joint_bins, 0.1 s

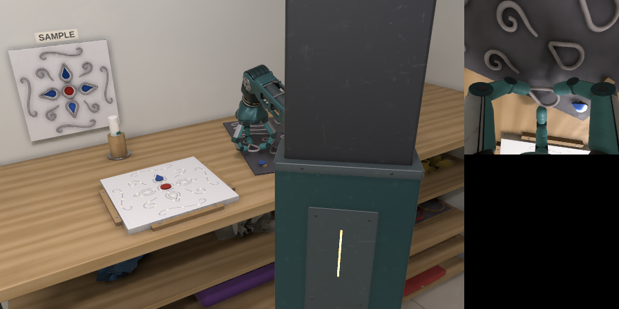R joints -46 3 110 -13 -76 -161, 356 254 23, 0 0 -100, -90 -44 0, 43, tips 0 -30 137, 25 15 137, -27 15 137. Torso joints 705. Base. Camera -808 30 538, 89 22 -41, 22 -97 -4

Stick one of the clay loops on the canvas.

115 130 128 124 125 133 49 128 128 128 128 128 128 128 128 128 128 128 128 128
